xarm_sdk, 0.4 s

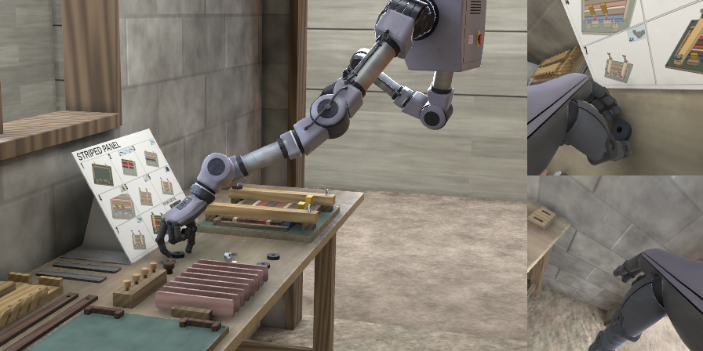R 480 -340 237, 0 0 -100, 100 0 0, 96, tips 15 -12 123, 26 105 124, 5 106 125, -16 106 122, -40 102 103. L 442 714 18, 0 0 -100, -57 -82 0, 40, tips 15 -19 125, 23 -75 125, 5 -74 125, -11 -40 66, -27 -38 59. Base. Camera -630 2303 597, 46 -87 -20, -88 -47 1
right.set_servo_cartesian([480.0, -339.6, 237.0, 180.0, 0.1, 90.0])
right.set_gripper_position(850)
right.move_thumb(15.0, -12.1, 123.1)
right.move_index(25.9, 105.5, 124.4)
right.move_middle(5.0, 106.4, 125.3)
right.move_ring(-16.1, 106.2, 121.7)
right.move_little(-39.7, 102.0, 103.2)
left.set_servo_cartesian([441.7, 713.8, 18.2, -180.0, 0.2, -35.1])
left.set_gripper_position(357)
left.move_thumb(15.1, -19.0, 124.6)
left.move_index(23.0, -74.5, 125.2)
left.move_middle(5.0, -74.2, 125.4)
left.move_ring(-11.3, -40.1, 65.7)
left.move_little(-27.1, -37.6, 59.2)
base.move(0.0, 0.0, 0.0)

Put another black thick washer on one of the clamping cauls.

right.set_servo_cartesian([479.7, -339.4, 236.8, 180.0, 0.0, 90.0])
right.move_thumb(15.0, -12.0, 123.1)
right.move_index(25.9, 105.4, 124.4)
right.move_ring(-16.1, 106.2, 121.8)
left.set_servo_cartesian([441.4, 713.7, 14.9, -179.9, 0.3, -35.0])
left.set_gripper_position(358)
left.move_thumb(15.1, -20.3, 124.7)
left.move_ring(-11.4, -40.2, 65.6)
left.move_little(-27.1, -37.6, 59.3)
base.move(-0.1, 0.0, 0.0)
